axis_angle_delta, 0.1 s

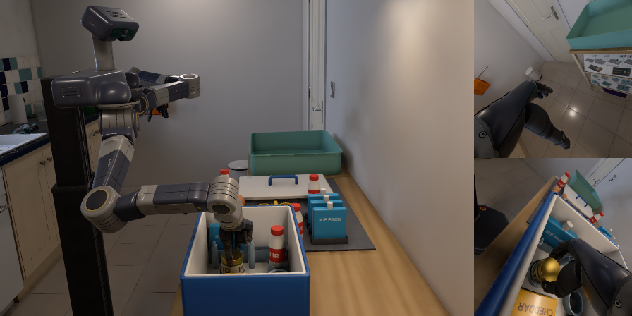R 359 -467 77, 2 -2 -100, 33 94 -1, 47, tips 15 15 124, 24 77 125, 7 76 125, -10 43 56, -22 42 51. L 162 627 273, 0 0 -100, -71 -71 0, 96, tips 15 12 123, 21 -106 124, 4 -106 125, -13 -107 122, -28 -104 102. Base. Camera 236 -1447 612, 14 95 -27, 99 -16 -4

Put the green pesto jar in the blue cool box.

right position: 0.0 0.0 -0.1; gripper: 3.2; thumb: 0.3 2.3 -0.4; index: -0.2 -1.2 -0.2; middle: -0.1 -1.1 -0.3; ring: 0.0 0.0 0.0; little: 0.1 0.0 0.1
left position: 0.0 0.0 0.0
base: 0.0 0.0 0.0
